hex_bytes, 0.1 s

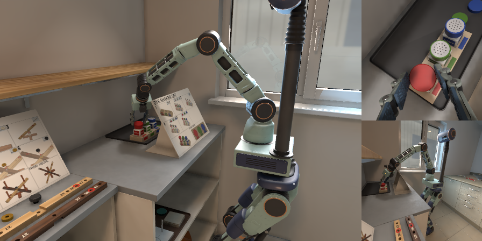R -226 417 1409, -21 81 55, 93 0 36, 51. Base. Camera 534, 0 28 96, 100 -1 0

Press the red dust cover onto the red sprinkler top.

80E80280D7FA7AA7FEB1C800800800
